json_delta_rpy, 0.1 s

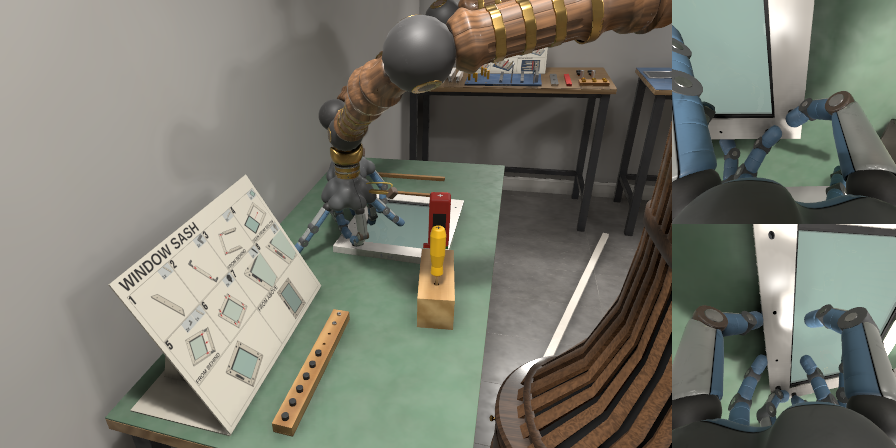R 697 -77 30, -23 3 -97, -60 78 16, 84, tips 0 -52 179, 52 0 179, 0 52 179, -52 0 179. L 700 61 23, 0 0 -100, -61 79 0, 16, tips 0 17 159, 144 0 159, 0 -18 161, -145 0 158. Base. Camera 442 1147 653, 23 -86 -46, -97 -23 -6

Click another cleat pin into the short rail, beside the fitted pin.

{"right": {"position": {"x": 0.3, "y": 0.0, "z": -0.2}, "grip": 0.42}, "left": {"position": {"x": 0.2, "y": -0.1, "z": 3.0}, "grip": 0.14}}
